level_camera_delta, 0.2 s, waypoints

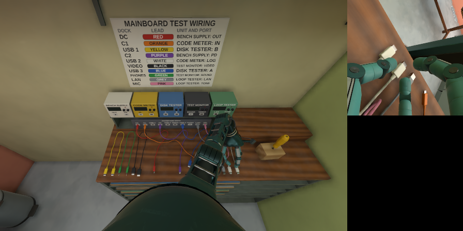R 316 715 270, 3 63 -77, -85 -39 -35, 28, tips 0 -22 152, 19 11 152, -20 11 152. Base. Head 0 50. Camera 763, 0 77 64, 100 0 0

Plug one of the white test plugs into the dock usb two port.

R489513503500502500501t500500500i500500500m500500500 E500499
